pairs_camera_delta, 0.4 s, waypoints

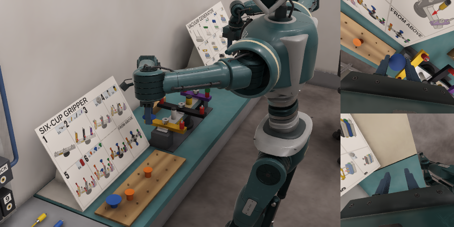R 291 -272 2158, 1 86 51, 79 30 -53, 39. L -76 15 1719, 0 87 50, 8 -50 87, 41. Base. Camera 1027, 0 -86 -50

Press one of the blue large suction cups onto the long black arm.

R: position x=+0 y=+0 z=+0 | L: position x=+25 y=-98 z=+110 rotation rx=+0.4 ry=+12.8 rz=+7.5 grip=-1
